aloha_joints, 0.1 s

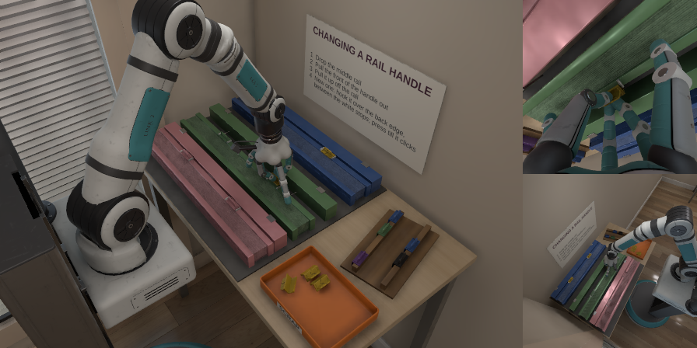R joints -15 31 115 -2 29 17, 540 126 24, 9 0 -100, 100 1 9, 0, tips 0 -7 145, 89 -29 145, 5 7 147, -5 7 147, -100 -33 140. Torso joints 749. Base. Camera -37 -654 942, 41 60 -68, 81 -58 -3
[-0.265, 0.538, 2.007, -0.039, 0.511, 0.291, 0.00, 0.000, -0.007, 0.145, 0.089, -0.029, 0.145, 0.005, 0.007, 0.147, -0.005, 0.007, 0.147, -0.100, -0.033, 0.140, 0.749, 0.000, 0.000, 0.000]

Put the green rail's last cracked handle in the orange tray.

[-0.264, 0.521, 2.002, -0.038, 0.533, 0.288, 0.21, 0.000, 0.025, 0.118, 0.090, -0.029, 0.145, -0.014, -0.020, 0.120, 0.014, -0.020, 0.121, -0.100, -0.032, 0.140, 0.749, 0.000, 0.000, 0.000]
